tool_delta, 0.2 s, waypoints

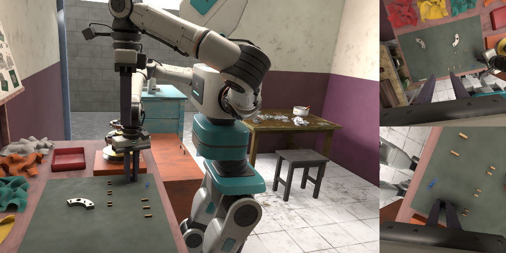R -182 497 944, 0 100 0, -84 0 -55, 17. L -147 191 685, 0 100 0, -19 0 98, 44. Base. Camera 1368, 2 29 96, 100 -7 0

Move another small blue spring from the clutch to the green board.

R500500483500500498500 B500500500
